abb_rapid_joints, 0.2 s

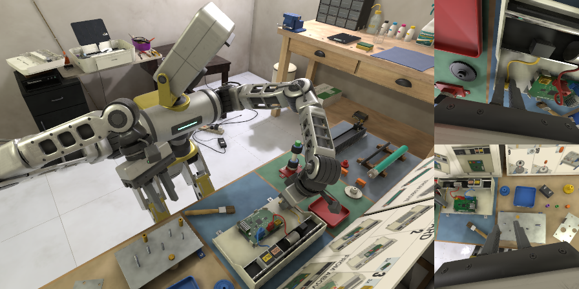R joints 139 64 -96 124 -72 90 48, 371 -221 1038, 45 11 -88, 24 -97 0, 30. L joints 114 16 -119 67 -47 95 41, 469 105 880, -35 1 -94, -3 -100 0, 11. Torso joints 256. Base. Camera 741 -373 1503, -61 49 -62, 61 79 1
T_ROB_R: MoveAbsJ [138.7,64.2,-96.3,123.6,-71.6,90.1,47.5], vmax, fine, tool0;
T_ROB_R: g_MoveTo 29.6;
T_ROB_L: MoveAbsJ [113.6,15.5,-119.1,67.3,-46.8,95.2,40.8], vmax, fine, tool0;
T_ROB_L: g_MoveTo 10.7;
Set_torso [255.6];
Set_base [0.0,0.0,0.0];

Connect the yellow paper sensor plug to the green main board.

T_ROB_L: MoveAbsJ [119.5,18.4,-120.2,75.9,-49.6,87.7,44.8], vmax, fine, tool0;
T_ROB_L: g_MoveTo 0.0;
